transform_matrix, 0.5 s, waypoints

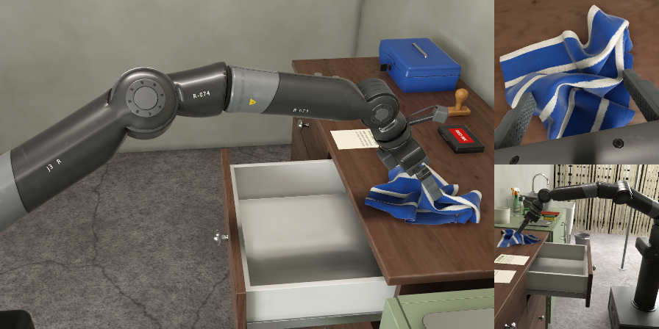R 304 -871 926, 8 -57 -82, -99 -14 0, 107. Camera -505 -439 1522, 83 -8 -56, -10 -100 0
matrix: 0.120 -0.990 0.079 0.304 -0.810 -0.143 -0.569 -0.871 0.575 0.004 -0.818 0.926; gripper: 0.107

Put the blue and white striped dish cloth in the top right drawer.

matrix: 0.117 -0.990 0.082 0.306 -0.807 -0.143 -0.573 -0.881 0.579 0.001 -0.816 0.880; gripper: 0.070
